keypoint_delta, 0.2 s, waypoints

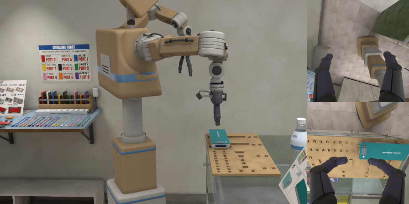R 259 451 1576, 1 100 1, 8 -1 100, 46, tips 0 -32 130, 0 31 131. L 175 313 2187, 0 100 0, 35 0 -94, 126, tips 0 75 146, 0 -74 147. Base. Camera 580, -1 22 98, 100 3 0

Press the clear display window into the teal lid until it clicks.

R500497498498500504497501495t500500500i500500500 L500500500 B500500500
